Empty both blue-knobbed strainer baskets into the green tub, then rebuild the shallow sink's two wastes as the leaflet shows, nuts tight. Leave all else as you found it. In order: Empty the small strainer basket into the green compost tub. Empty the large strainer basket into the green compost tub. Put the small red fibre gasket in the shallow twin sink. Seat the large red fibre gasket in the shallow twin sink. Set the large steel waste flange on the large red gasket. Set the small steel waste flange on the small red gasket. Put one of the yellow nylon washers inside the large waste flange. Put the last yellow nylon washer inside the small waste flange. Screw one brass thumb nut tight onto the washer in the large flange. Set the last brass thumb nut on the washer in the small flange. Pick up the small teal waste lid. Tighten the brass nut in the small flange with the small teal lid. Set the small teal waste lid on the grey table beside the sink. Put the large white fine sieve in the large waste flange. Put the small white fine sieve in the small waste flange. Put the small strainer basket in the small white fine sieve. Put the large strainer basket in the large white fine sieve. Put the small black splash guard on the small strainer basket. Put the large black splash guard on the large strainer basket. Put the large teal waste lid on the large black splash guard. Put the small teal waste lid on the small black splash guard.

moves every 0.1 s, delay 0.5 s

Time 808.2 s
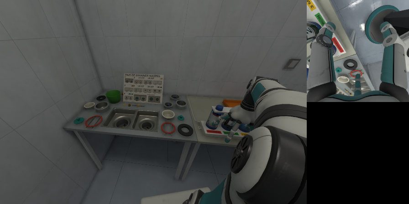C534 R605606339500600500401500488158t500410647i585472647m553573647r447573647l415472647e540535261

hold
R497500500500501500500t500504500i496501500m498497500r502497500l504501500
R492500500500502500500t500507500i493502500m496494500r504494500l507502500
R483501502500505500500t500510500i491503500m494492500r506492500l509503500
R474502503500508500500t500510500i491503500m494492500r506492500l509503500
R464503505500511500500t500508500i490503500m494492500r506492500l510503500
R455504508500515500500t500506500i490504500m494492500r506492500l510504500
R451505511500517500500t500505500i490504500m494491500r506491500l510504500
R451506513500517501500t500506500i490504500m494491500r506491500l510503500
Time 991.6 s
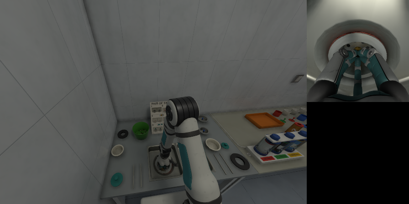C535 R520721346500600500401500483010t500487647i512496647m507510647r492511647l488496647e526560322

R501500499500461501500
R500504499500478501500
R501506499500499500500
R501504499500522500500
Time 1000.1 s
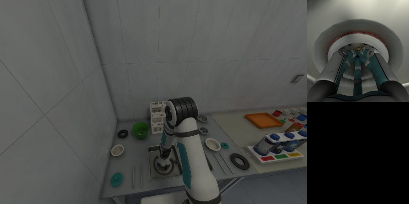C534 R520723347500600500401500483009t500487647i512495647m508509647r493509646l487495647e526561324

R500505498499553501500i500502500m500501500
R500505498500554501500
R500505498500554500500i501500500m501500500r501499499
R499505498500553500500
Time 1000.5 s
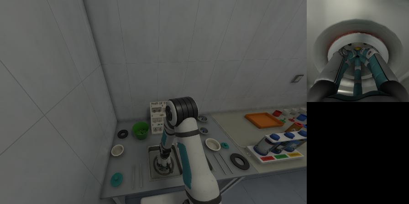C535 R520722347500600501419500558009t500487647i512495647m507510647r492510647l488496647e526561324

R499505499500553501500
R499505499500553501500r501498499l502499499
R499505499500553501500r501497499l502498500
R499505499500552500500t500499500m502499500r502497499
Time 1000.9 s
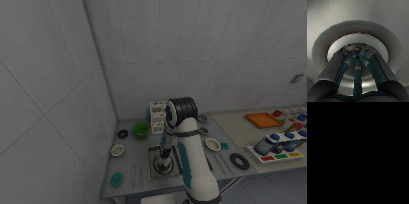C534 R520723347500600500484500599010t500488647i511496647m507510647r492511647l488497647e526561324

R500505499500551500500r502496498
R500505499500551500500r502496498l501497500
R499505499500551500500r502495498
R499505499500551500500
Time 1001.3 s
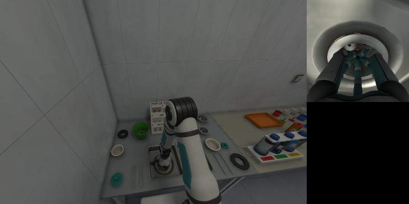C534 R520723347500600500559500581010t500488646i512497646m507511646r492512647l488498646e526561324

R500504499501552500500m502498501
R500504499501551501500t500499501r502494497l500496501
R499505499500548501500
R499505500500538500500i500500501r502494497l499499501
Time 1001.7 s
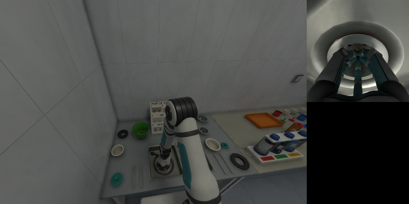C534 R520723347500600500599500517010t500488646i512496646m507511646r492512648l489498646e526561324

R499505500500520500500r502494497
hold
Rr502493496l499500500
hold
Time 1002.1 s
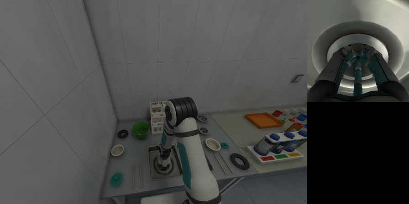C534 R520723346500600501583500444010t500488646i512496646m507510646r493512648l489497646e526561324

R500503500
R500500500i501501500m501500500
R499498500500492501500r503493496
R500498500500475501500i500501500
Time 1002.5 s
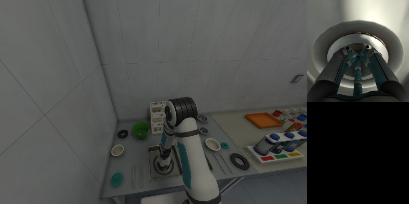C534 R520723346501600500560500420010t500488647i512496647m508510647r492512647l489496646e526561324

R501498499500461500500m499500500r500501501
R501499499500453500500r499503502
R501499499500450500500
R501499499500449500500
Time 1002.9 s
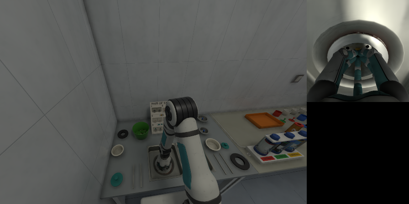C535 R520722346500600500561500421009t500487647i512496647m508510647r493509646l488496647e526561323

R501499499500448500500
R501500499500448500500
R501500500500449500500
R501500500500449500500
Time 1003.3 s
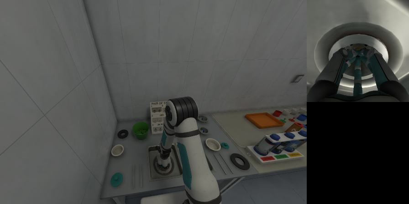C535 R520722346500600500595500470009t500487647i513496647m508511647r494509646l487496647e526560323

R501499499500449500500
R501499499500448500500
R501499499500448500500
R501500500500449500500
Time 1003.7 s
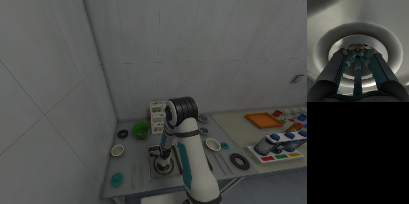C535 R520722346500600500589500546010t500487647i512496647m508511647r493510647l487496647e526560323

R501500500500449500500
R501499499499449500500
R501499499499449500500
R500499500500448500500
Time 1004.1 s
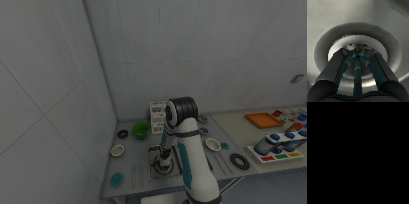C535 R520722346500600500530500596010t500487647i512496647m508511647r493510647l487496647e526560323

R500500499500448500500
R501500499500449500500
R501499499500449500500
R501499499500449501500
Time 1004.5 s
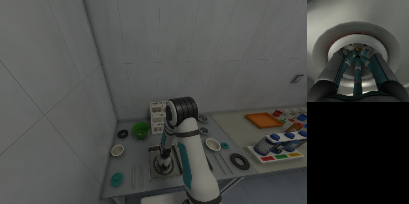C535 R520722346500600500454500589010t500487647i512496647m508511647r493510647l487496647e526560323

R501499499500449501500
R501500500500448500500
R501499500500448500500
R501499499500450500500
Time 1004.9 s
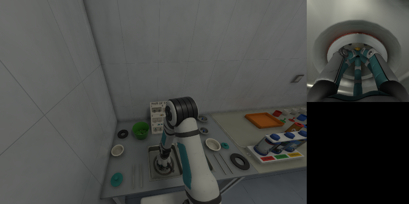C535 R520722346500600500408501539010t500487647i512496647m508511647r493510647l487496647e526560323

R501499499501453500500
R501501499501463500500
R501504499500481500500
R501506499500501500500
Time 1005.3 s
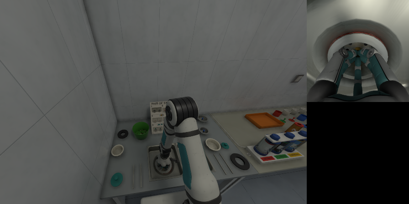C535 R520722346500600499411500454010t500487647i512496647m508511647r493510647l487496647e526560323

R500506500500523500500
R500506500500540501500
R501506500500548501500r499500500
R501507499500551500500t500501500
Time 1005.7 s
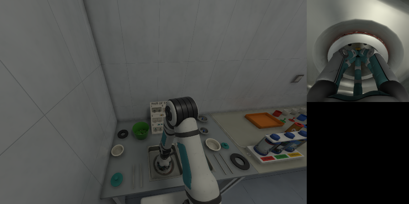C535 R520723346501600500454500411010t500487647i512496647m508511647r493510647l487496647e526561323

R500507499500553500500i499500500
R500507499500553500500t500501499
R501508499500553500500m500499499
R501508499500553501500l501500500
